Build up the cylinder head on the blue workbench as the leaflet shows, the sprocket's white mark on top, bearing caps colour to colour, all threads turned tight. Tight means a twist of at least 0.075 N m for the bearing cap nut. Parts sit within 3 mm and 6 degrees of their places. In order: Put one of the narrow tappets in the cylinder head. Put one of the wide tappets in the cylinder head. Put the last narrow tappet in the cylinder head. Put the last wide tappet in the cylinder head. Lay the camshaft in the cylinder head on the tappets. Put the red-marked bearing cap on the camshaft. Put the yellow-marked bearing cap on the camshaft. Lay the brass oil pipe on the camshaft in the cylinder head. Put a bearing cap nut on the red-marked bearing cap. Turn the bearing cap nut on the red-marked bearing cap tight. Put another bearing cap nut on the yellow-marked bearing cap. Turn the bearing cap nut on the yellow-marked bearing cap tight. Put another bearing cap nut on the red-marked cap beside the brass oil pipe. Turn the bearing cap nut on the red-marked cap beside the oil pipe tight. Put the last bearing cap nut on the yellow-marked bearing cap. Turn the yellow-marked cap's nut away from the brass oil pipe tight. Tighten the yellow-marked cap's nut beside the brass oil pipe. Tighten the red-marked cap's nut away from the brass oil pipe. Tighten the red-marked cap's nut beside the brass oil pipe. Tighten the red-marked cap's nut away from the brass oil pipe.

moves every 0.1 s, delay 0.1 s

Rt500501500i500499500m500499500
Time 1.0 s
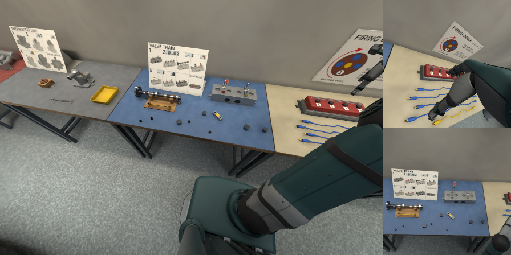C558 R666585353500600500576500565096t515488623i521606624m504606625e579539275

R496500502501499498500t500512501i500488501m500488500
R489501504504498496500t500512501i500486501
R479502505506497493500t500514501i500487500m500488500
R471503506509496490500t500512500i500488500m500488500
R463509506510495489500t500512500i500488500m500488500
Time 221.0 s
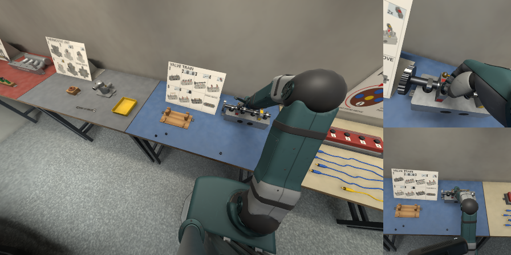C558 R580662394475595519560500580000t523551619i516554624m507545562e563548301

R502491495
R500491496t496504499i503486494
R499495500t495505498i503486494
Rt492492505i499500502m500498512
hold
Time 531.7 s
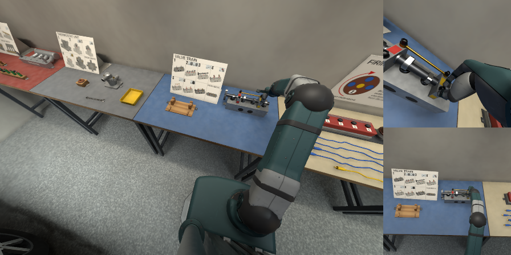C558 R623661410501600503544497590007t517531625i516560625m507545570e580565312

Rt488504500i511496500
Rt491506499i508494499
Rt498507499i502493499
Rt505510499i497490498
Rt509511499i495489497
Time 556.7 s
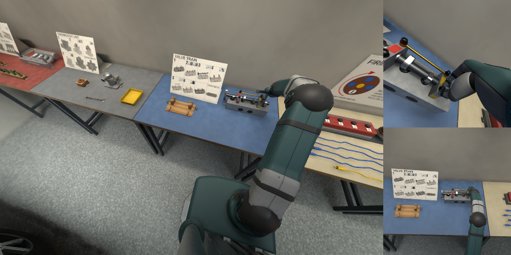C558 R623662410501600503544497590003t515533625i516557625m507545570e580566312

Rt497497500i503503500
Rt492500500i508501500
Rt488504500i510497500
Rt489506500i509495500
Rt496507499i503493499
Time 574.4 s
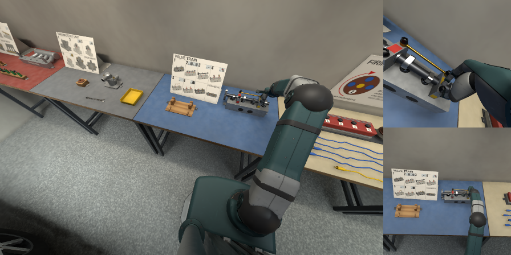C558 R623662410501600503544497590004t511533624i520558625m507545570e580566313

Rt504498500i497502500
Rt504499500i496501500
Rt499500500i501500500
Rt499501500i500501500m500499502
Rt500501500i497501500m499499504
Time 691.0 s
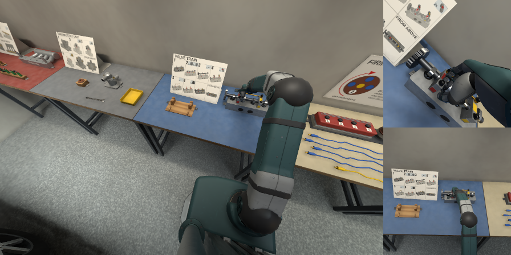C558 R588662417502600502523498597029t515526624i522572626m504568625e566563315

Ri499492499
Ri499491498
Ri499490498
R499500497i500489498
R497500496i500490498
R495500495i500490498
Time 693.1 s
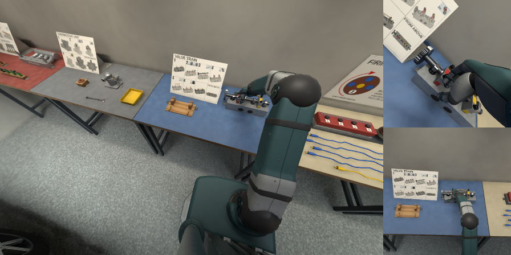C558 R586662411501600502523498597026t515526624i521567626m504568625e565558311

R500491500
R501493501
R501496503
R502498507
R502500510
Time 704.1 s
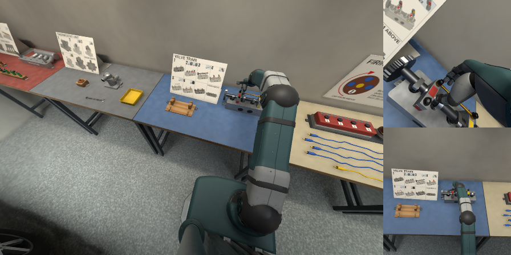C558 R593660431501600501524499597036t515521624i520572625m504573625e568574322

R507492497500501500500
R517496494500503500500
R527498492500505500500
R534499490500506500500
R537500488500506500500
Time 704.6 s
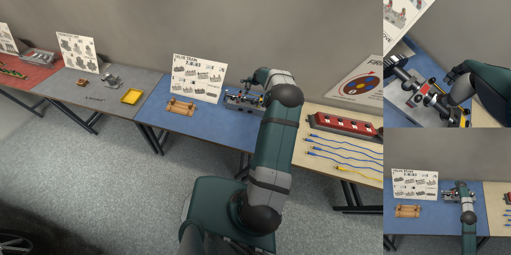C558 R599656429501600501527499596036t515521624i521572625m504573625e571572320

R538500488500506500500
R539500488500507500500
R540500487500507500500
R537501488500506500500
R527505491500504500500
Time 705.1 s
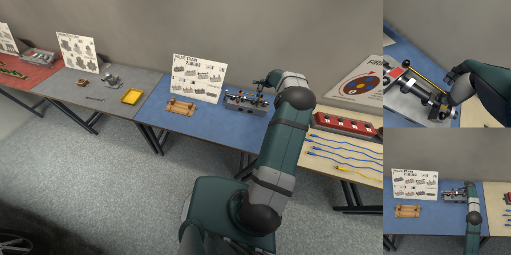C558 R619656423501600501538499592036t515521624i521572625m504573625e579573318

R516510495500503500500
R507510498
R503507499
R501504499
R500503499
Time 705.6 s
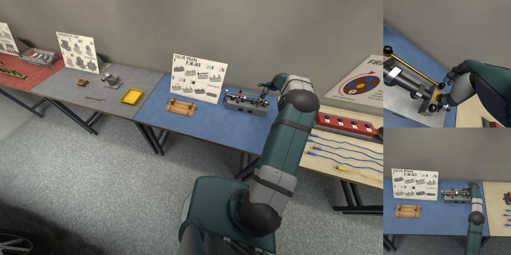C558 R627660420501600501543499590036t515521624i521572625m504573625e582575318

hold
hold
hold
Ri501492501
Ri501484496
Ri501484496
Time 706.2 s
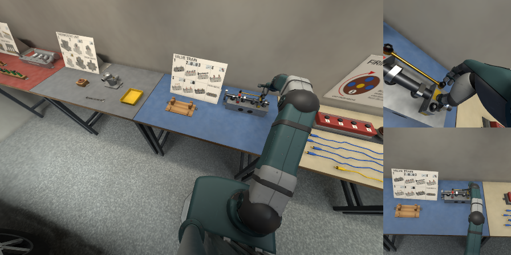C558 R627661420501600501543499590035t515521624i521571625m504573625e582575318

Ri500484495
Ri499485495
R499499498i498485494
hold
hold
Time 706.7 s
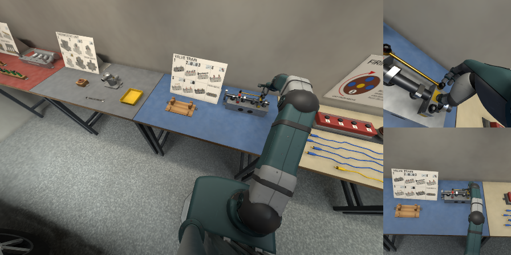C558 R627661420501600501543499590032t515521624i523564624m504573625e582576318

hold
R498499495
R499499494
R499499493
R499499493
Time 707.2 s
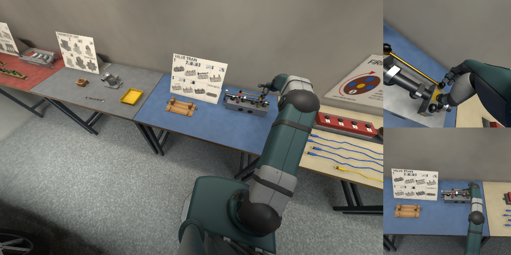C558 R627661420501600501543499590032t515521624i523565624m504573625e582575317

R499500492
R499500492
R500500491
R500500491
hold
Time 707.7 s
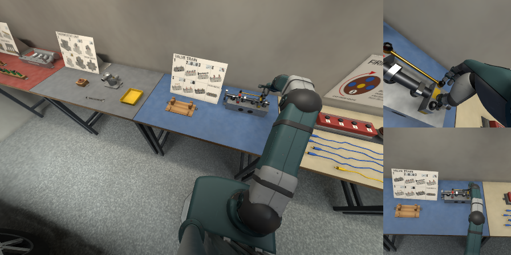C558 R627661418501600501543498590035t515521624i524569625m504573625e582574316

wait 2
R500501492499500500500
R501501491
R502500491
R502500491
hold
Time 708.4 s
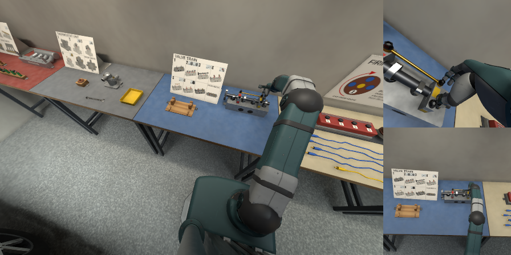C558 R628660418502600501543498590036t515521624i525572625m504573625e582573316

hold
hold
R499502501
R500500500i500521506
R499495500i500523507
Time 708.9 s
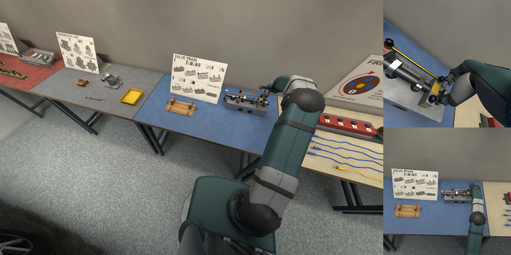C558 R628661416501600500543499590025t514522624i521550619m504573625e582572316

R500491500
R501491500i500513503
R500494501i500508501
R500496502i500501500
R499498504
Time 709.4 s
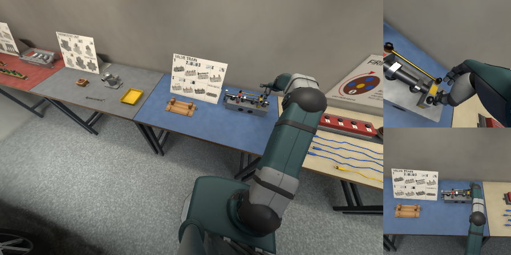C558 R628657416501600500543499590037t515521624i521574626m504573625e582571315

R499500506501500500500i500497500
R499500506
R499500505i500499500
R499500505
R500503504
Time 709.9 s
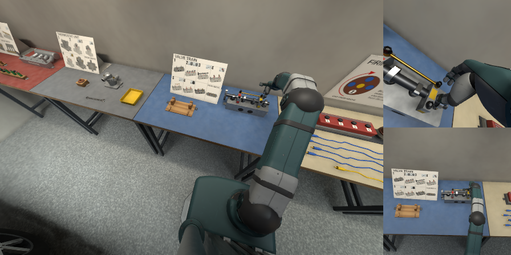C558 R627657419501600501543498590036t515521624i521572626m504573625e582573316

R500507502
R500507501
R500506501
R500504500
R500503500
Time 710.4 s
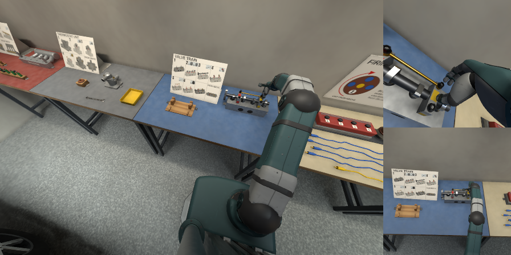C558 R627660420501600501543498590036t515521624i521572626m504573625e582575318

hold
hold
hold
Ri501492501
Ri501484496
Ri500484496
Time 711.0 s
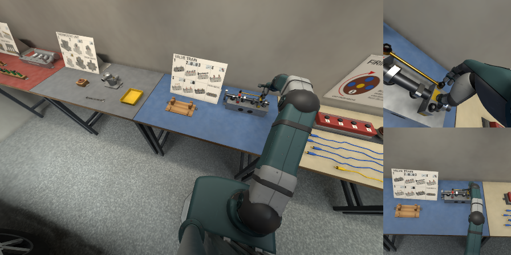C558 R627660420501600501543498590035t515521624i521571626m504573625e582575318

Ri499484495
Ri499485494
Ri499485494
R499499497500499500500
hold
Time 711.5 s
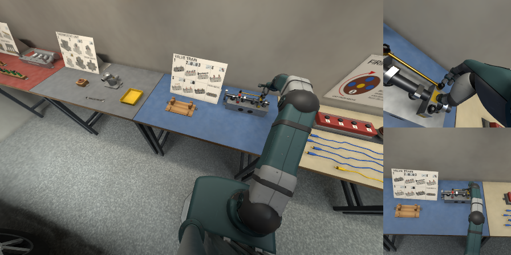C558 R627661420501600502543498590031t515521624i523562624m504573625e582576317

R498499497500500500500
hold
hold
R498499496499496498500
R497499495498493495500
R497499494497492494500
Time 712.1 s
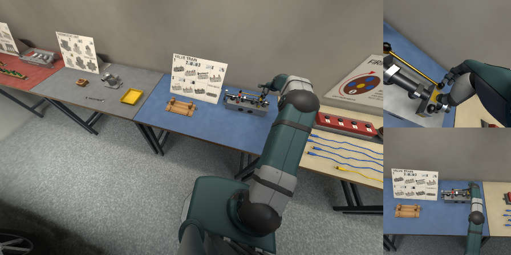C558 R627661420504600501539497592031t515521624i523563624m504573625e582576317

R497499493497492494500i498485495
R498499493497492494500
R498500493498492494500
R498500493498492494500
R499500492497492494500
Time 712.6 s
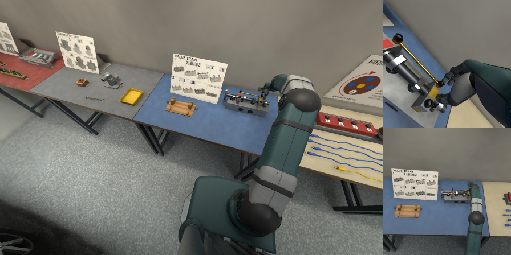C558 R628660419515599500526497597034t515521624i523567626m504573625e582574317

R499501492497492494500
R500501492498492493500
R501501492498492493500
R501501493498492494500
R501501493498495496500
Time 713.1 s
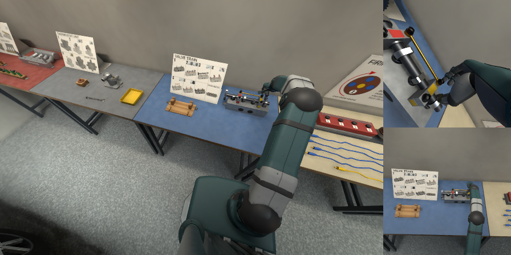C558 R629660418527596500511497599035t515521624i524571626m504573625e581572316

hold
hold
hold
hold
hold
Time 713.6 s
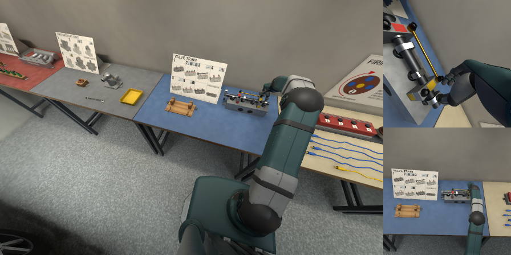C558 R629660417529596500509498600027t515521624i522554622m504573625e581572316

R499501500
hold
R502500499
R501499498
R501500499
